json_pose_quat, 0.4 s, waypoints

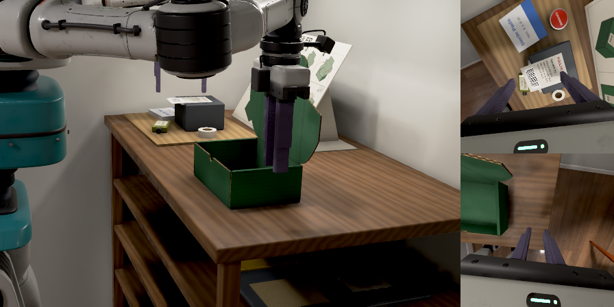R 456 -271 123, 1 0 -100, -2 -100 0, 30. L 496 454 118, 1 2 -100, 97 -23 0, 112. Base. Camera 22 -1213 430, 34 90 -27, 94 -34 3
{"right": {"position": [0.456, -0.271, 0.123], "rotation": [0.001, 1.000, -0.007, 0.003], "gripper": 0.030}, "left": {"position": [0.496, 0.454, 0.118], "rotation": [0.006, -0.783, -0.622, -0.008], "gripper": 0.112}, "base": [0.000, 0.000, 0.000]}

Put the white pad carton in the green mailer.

{"left": {"position": [0.505, 0.551, 0.116], "rotation": [0.005, -0.690, -0.724, -0.004], "gripper": 0.125}}
